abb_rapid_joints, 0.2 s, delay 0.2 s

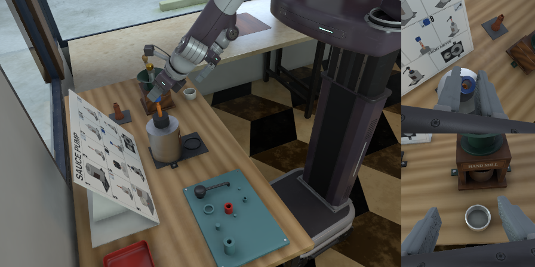R joints 64 46 86 52 123 52 -8, 333 -410 105, 77 -6 -63, -3 -100 6, 83. L joints -27 59 26 56 90 18 69, 590 -154 242, 39 -54 -75, -80 -59 0, 23. Torso joints 930. Base. Camera 809 615 743, -32 -69 -65, -87 48 -8
T_ROB_R: MoveAbsJ [64.1,46.0,85.6,51.8,122.9,52.5,-8.2], vmax, fine, tool0;
T_ROB_R: g_MoveTo 82.9;
T_ROB_L: MoveAbsJ [-26.7,59.5,25.6,56.4,90.3,17.5,69.1], vmax, fine, tool0;
T_ROB_L: g_MoveTo 22.9;
Set_torso [929.9];
Set_base [0.0,0.0,0.0];

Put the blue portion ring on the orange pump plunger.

T_ROB_R: MoveAbsJ [66.2,59.3,80.9,43.4,125.0,55.4,-3.9], vmax, fine, tool0;
T_ROB_L: MoveAbsJ [-26.6,59.5,25.6,56.5,90.1,17.7,69.2], vmax, fine, tool0;
T_ROB_L: g_MoveTo 16.8;
Set_base [0.1,0.2,0.0];
